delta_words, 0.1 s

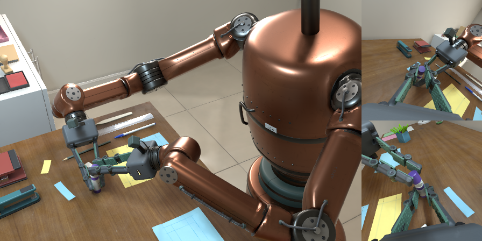R -251 888 875, 34 61 -72, -91 0 -43, 20. L -233 821 866, -89 38 24, 26 0 97, 20. Camera 922, 0 61 80, 100 0 0

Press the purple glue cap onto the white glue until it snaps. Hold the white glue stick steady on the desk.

R right 0 tipaway 0 close 19 L left 2 down 3 away 1 tipright 2 close 20
